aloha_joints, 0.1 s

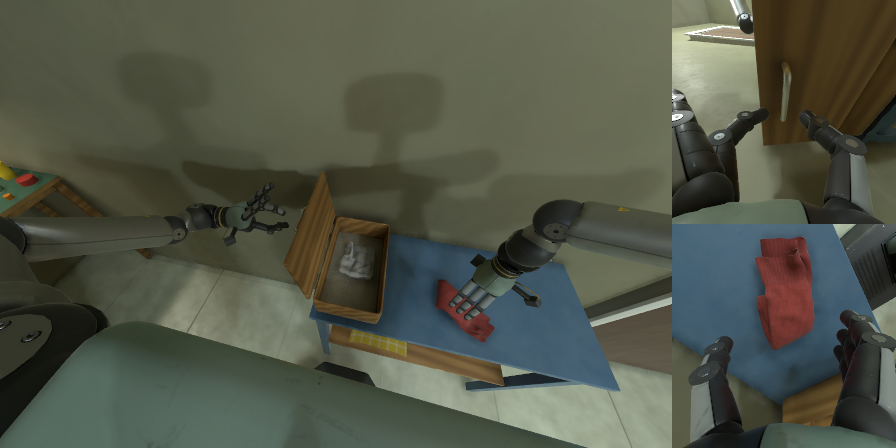R joints 102 54 -125 114 -65 -4 2, 449 -302 118, 0 -1 -100, -82 57 0, 124, tips 0 -72 145, 23 70 147, 0 70 147, -23 70 147. L joints 65 75 -111 93 29 62 72, 481 260 245, 19 -98 1, 0 -1 -100, 34, tips 0 27 145, 23 -103 129, 0 -25 146, -23 -102 129. Torso joints 789. Base. Camera 127 18 729, 60 14 -78, 23 -97 0
[1.141, 1.315, -1.939, 1.630, 0.505, 1.087, 1.261, 0.27, 0.000, 0.027, 0.145, 0.023, -0.103, 0.129, 0.000, -0.025, 0.146, -0.023, -0.102, 0.129, 1.779, 0.947, -2.177, 1.992, -1.127, -0.066, 0.033, 0.98, 0.000, -0.072, 0.145, 0.023, 0.070, 0.147, 0.000, 0.070, 0.147, -0.023, 0.070, 0.147, 0.789, 0.000, 0.000, 0.000]

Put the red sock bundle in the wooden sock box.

[1.146, 1.319, -1.940, 1.634, 0.502, 1.087, 1.261, 0.27, 0.000, 0.027, 0.145, 0.023, -0.102, 0.129, 0.000, -0.025, 0.146, -0.023, -0.102, 0.129, 1.677, 0.914, -2.144, 1.931, -1.091, -0.110, -0.035, 0.98, 0.000, -0.072, 0.145, 0.023, 0.070, 0.147, 0.000, 0.070, 0.147, -0.023, 0.070, 0.147, 0.787, 0.000, 0.000, 0.000]
